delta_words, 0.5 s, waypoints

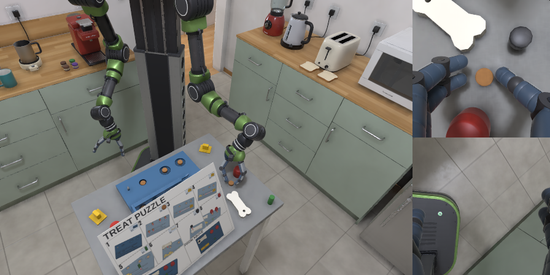R -487 1105 963, -27 92 -28, -95 -29 -6, 126, tips 0 -75 146, 12 74 147, -12 74 147. L 151 940 678, -6 82 -57, -90 20 38, 31, tips 0 25 146, 12 -23 147, -12 -24 147. Base. Camera 1826, 3 71 70, 100 -4 0

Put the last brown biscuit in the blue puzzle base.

R right 0t500500500i500500500m500500500 L left 2 down 18 near 1 close 12t500494500i500505500m500505500 B500500500
